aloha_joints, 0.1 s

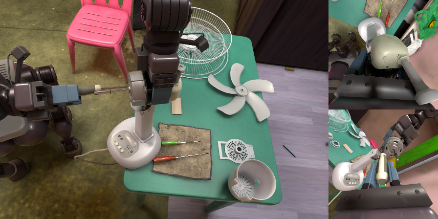R joints 77 7 -84 87 -38 -21 44, 468 340 1026, 22 97 -5, 42 -5 91, 25. L joints 64 102 -72 104 104 -59 93, 532 515 1053, 20 -12 -97, 96 -20 22, 74. Torso joints 247. Camera 788 368 1447, -42 30 -86, 43 90 10
[1.123, 1.784, -1.253, 1.816, 1.823, -1.029, 1.622, 0.79, 1.346, 0.121, -1.473, 1.525, -0.671, -0.366, 0.762, 0.27, 0.247]

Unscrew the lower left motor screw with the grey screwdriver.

[1.126, 1.782, -1.249, 1.814, 1.855, -1.042, 1.625, 0.69, 1.494, 0.118, -1.611, 1.512, -0.808, -0.479, 0.526, 0.00, 0.247]
